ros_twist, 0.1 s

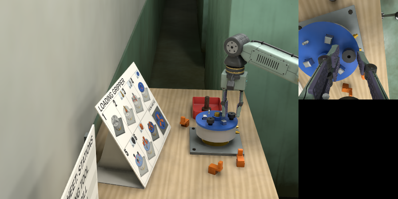R 546 264 991, 0 0 -100, -100 -3 0, 34. Base. Camera 289 1679 1656, 34 -85 -40, -93 -38 0

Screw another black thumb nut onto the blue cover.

twist: {linear: {x: 0.000, y: 0.000, z: 0.000}, angular: {x: 0.00, y: 0.00, z: 2.06}}
gripper: {position: 0.034}
cmd_vel: {linear: {x: 0.000, y: 0.000}, angular: {z: 0.00}}
